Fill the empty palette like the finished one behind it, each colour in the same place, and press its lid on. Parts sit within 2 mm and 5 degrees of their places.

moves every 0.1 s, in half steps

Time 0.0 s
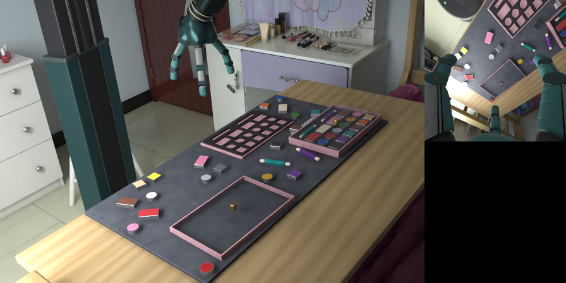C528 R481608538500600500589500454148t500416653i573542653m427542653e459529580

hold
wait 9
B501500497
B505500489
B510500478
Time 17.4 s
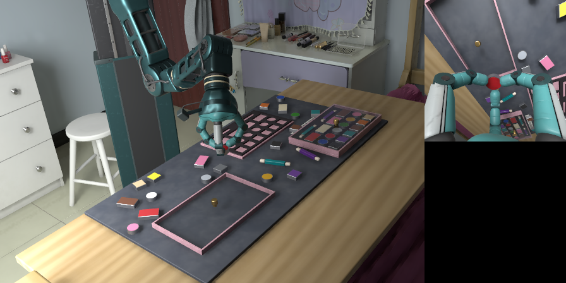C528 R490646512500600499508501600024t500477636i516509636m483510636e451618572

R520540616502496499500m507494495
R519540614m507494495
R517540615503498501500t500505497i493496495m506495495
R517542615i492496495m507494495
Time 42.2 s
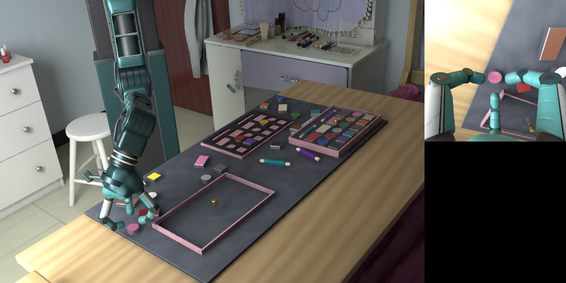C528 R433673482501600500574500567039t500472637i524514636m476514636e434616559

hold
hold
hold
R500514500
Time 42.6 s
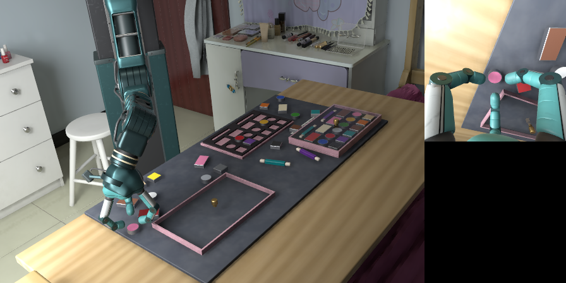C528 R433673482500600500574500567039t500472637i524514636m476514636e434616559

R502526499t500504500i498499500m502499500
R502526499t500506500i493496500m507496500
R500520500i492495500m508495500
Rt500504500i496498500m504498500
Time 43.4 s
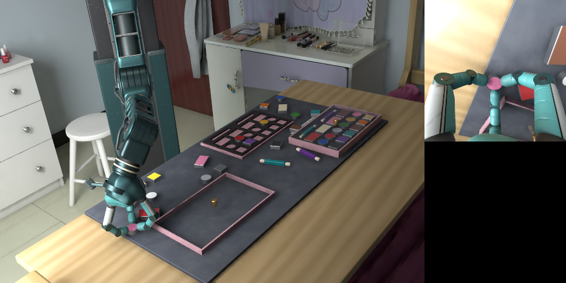C528 R433678482500600500574500567025t500478636i517510636m483510635e434616558

Rt500503500i496497499m503498499
Rt500503499i495497498m504498499
R500500500t500504499m505497498
R500496500t500504498i494496496
R500488500i493496496m506497497
R500478500i494497497m505497497
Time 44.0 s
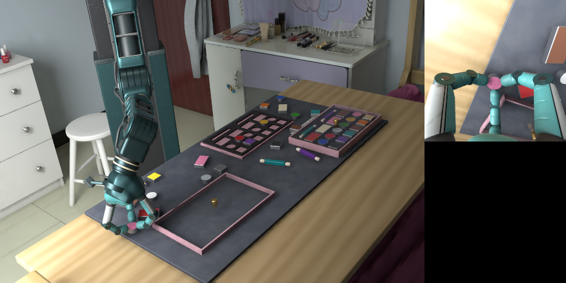C528 R433676482500600500574500567024t500478636i517510636m483510636e434616559

R500474500
R500478500
R502486499
R500494500
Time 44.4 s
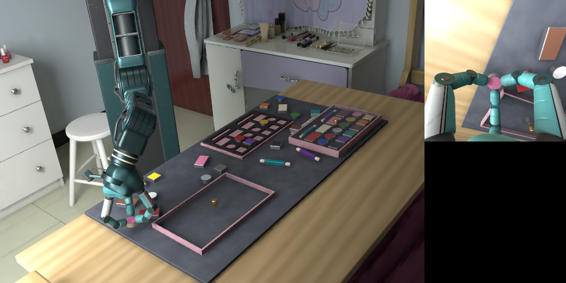C528 R433672482500600500574500567024t500478636i517510636m483510636e434616559

hold
hold
hold
R510490512501504502500
R524482530501510502500
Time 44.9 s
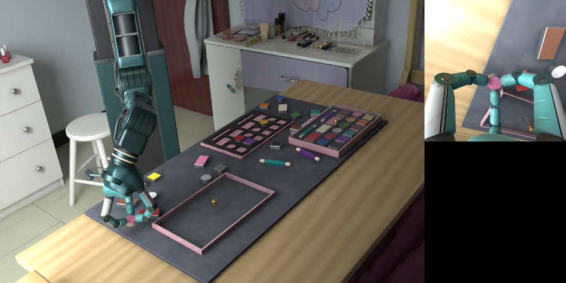C528 R434671483500600500575500567024t500478636i517510636m483510636e434616559

R539482553500522500500
R554484572500536500500
R564486587500546500500
R568488594499552498500i493496496
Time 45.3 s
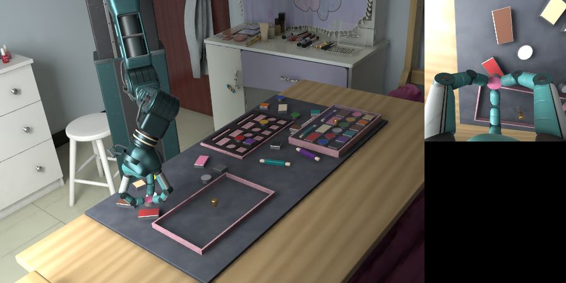C528 R443668495500600500586500550024t500478636i517510636m483510636e438619567

R570490597491546494500t500505497i492495495m506496496
R572492596478538488500m507496496
R570494600468528476500
R565494601463522465500
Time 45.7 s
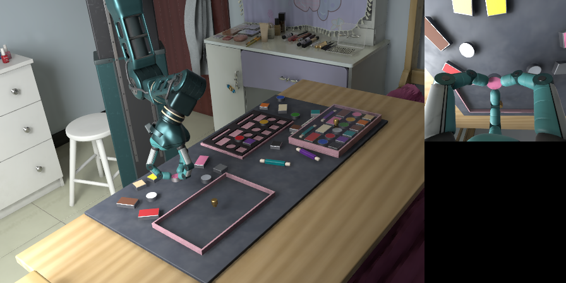C528 R461665518508598482598496519024t500478636i517510636m483510636e436624584

R561496594470524457500
R556498583482530450500
R552500573497538447500
R547500565508542447500
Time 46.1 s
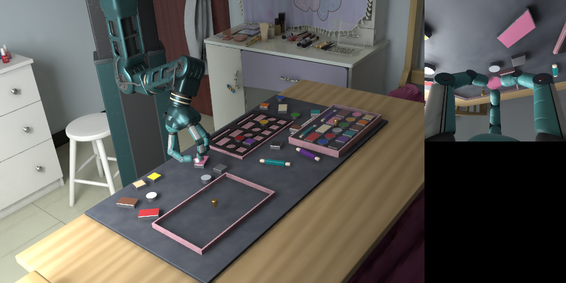C528 R474664537533587462593464499024t500478636i517510636m484510636e424625600

R544500560516544451500
R540500555523546454500
R538500551530548459500
R537500550536548464500
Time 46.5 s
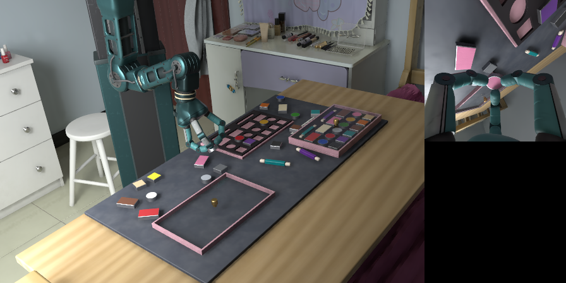C528 R482664547546579460573441467024t500478636i517510636m484510636e418624604

R539500549540548469500
R539500549543548474500
R543498551547548481500
R546498556552546488500
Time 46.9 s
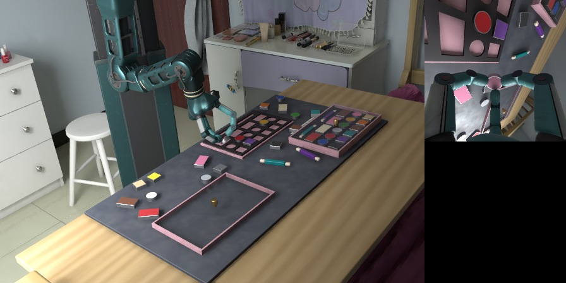C528 R491664560548582467537448423024t500478636i517510636m484510636e419625603

R549500561552542500500
R557502566551538509500
R564502573547534522500
R571504583542528532500
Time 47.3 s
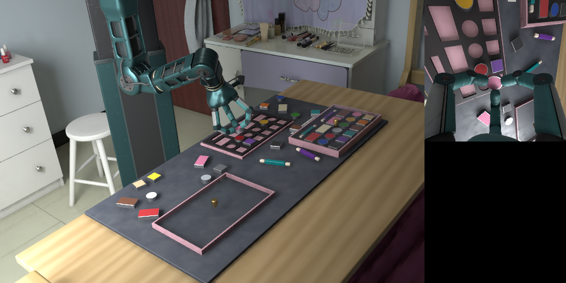C528 R503664575534593487512482402024t500478636i517510636m484510636e429625596

R576506591530518543500
R578508595519512547500
R577510596511516536500
R572514592505524518500
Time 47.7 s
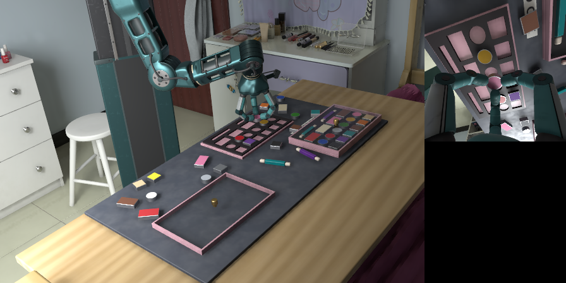C528 R518667596502600499501499400024t500478636i517510636m483510636e453621592

R557520577503520505500
R544522560502514499500
R530524538
R518524520
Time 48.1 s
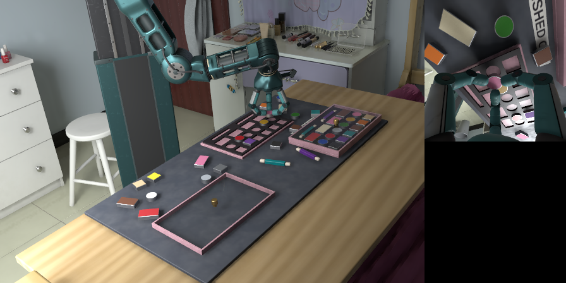C528 R528672609499600499490499400024t500478636i517510636m483510636e461618596

R510516508t500504498i493495495m506496496
R504506502502500499500t500503498i494496496m504497497
R500502500m504497497
Rm504497497
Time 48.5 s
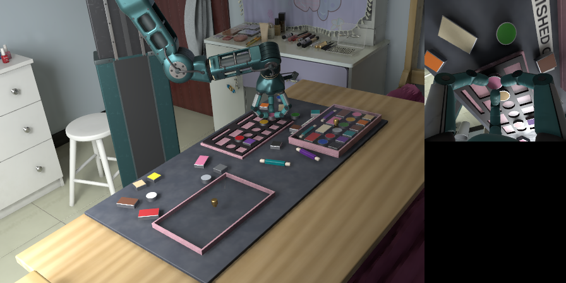C528 R529674610500600500490500400024t500478636i517510636m483510636e461618596

Rm504497497
hold
hold
R497500499
R496502498
